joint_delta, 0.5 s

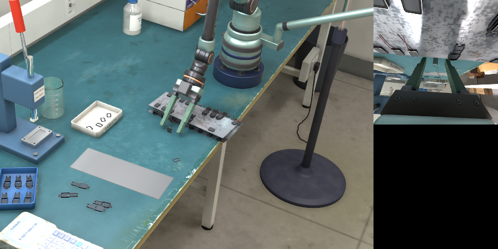R joints -3 36 139 -36 0, 418 22 826, 67 3 -74, -5 100 0, 48. Camera 1650 839 1898, -69 -43 -58, -58 81 9

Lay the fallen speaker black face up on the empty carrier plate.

R499462329941500500
